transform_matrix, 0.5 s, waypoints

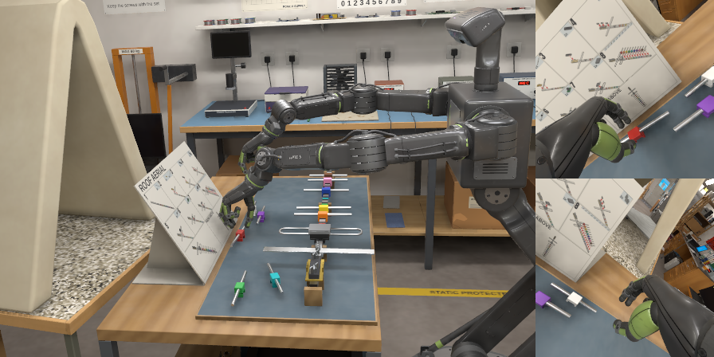R 707 -140 124, -1 0 -100, 100 3 -1, 32, tips 14 23 125, 23 70 125, 6 70 125, -10 40 66, -22 39 59. L 709 145 62, 0 0 -100, -100 9 0, 28, tips 15 -25 124, 24 -69 125, 6 -68 125, -10 -40 66, -21 -39 59. Base. Camera 378 1609 683, 15 -94 -31, -99 -14 -5
right matrix: -0.027 1.000 -0.009 0.707 1.000 0.027 0.004 -0.140 0.004 -0.009 -1.000 0.124; gripper: 0.032; thumb: 0.014 0.023 0.125; index: 0.023 0.070 0.125; middle: 0.006 0.070 0.125; ring: -0.010 0.040 0.066; little: -0.022 0.039 0.059
left matrix: -0.091 -0.996 0.000 0.709 -0.996 0.091 0.003 0.145 -0.003 0.000 -1.000 0.062; gripper: 0.028; thumb: 0.015 -0.025 0.124; index: 0.024 -0.069 0.125; middle: 0.006 -0.068 0.125; ring: -0.010 -0.040 0.066; little: -0.021 -0.039 0.059
base: 0.000 0.000 0.000

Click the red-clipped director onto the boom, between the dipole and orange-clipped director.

right matrix: -0.027 1.000 -0.009 0.707 1.000 0.027 0.005 -0.140 0.005 -0.009 -1.000 0.124; thumb: 0.015 0.023 0.125; ring: -0.010 0.040 0.067; little: -0.021 0.039 0.059
left matrix: -0.082 -0.997 0.000 0.708 -0.997 0.082 -0.009 0.142 0.009 -0.001 -1.000 0.041; gripper: 0.032; thumb: 0.015 -0.023 0.124; index: 0.024 -0.071 0.125; middle: 0.007 -0.070 0.125; little: -0.021 -0.039 0.060
